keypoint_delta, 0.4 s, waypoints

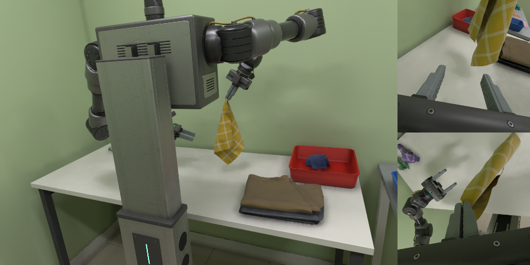R 125 246 1319, -54 84 9, 72 51 -47, 2. L -72 453 1383, 92 37 -11, -12 0 -99, 60. Base. Camera 636, -2 30 95, 100 8 0

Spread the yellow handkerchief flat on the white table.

R500500500498498502504502498 L500500500 B500500500
